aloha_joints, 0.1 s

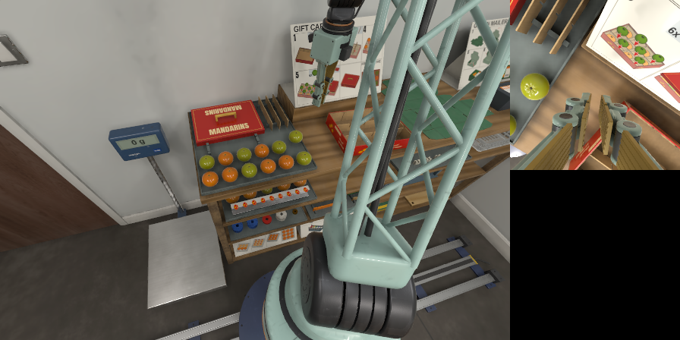R joints 39 25 114 -1 40 -49, 542 -419 147, 0 -2 -100, 19 -98 2, 14. Torso joints 78. Camera 44 172 640, 53 -32 -79, -52 -86 0
[0.678, 0.444, 1.990, -0.024, 0.701, -0.856, 0.08, 0.078]

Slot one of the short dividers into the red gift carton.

[0.632, 0.445, 1.987, 0.001, 0.706, -0.663, 0.08, 0.078]
